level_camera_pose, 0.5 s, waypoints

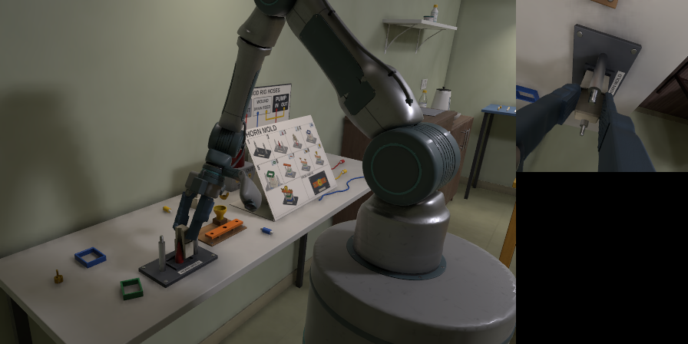R -142 461 845, -30 87 -39, 78 -1 -62, 31. Base. Camera 542, 2 33 94, 100 -5 0
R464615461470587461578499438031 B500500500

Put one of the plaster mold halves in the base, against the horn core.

R464618461471587461579499438023 B500501500
